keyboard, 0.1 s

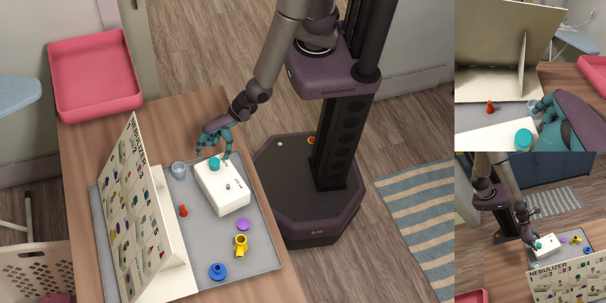R -51 1210 868, -7 89 -46, -99 -1 13, 41, tips 14 12 124, 12 92 125, 6 44 74, -10 40 66, -21 39 60. Base. Camera 1345, -1 81 59, 100 1 0

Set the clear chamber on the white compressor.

> a19 f4 w6 q3 x4 index 0 -2 0
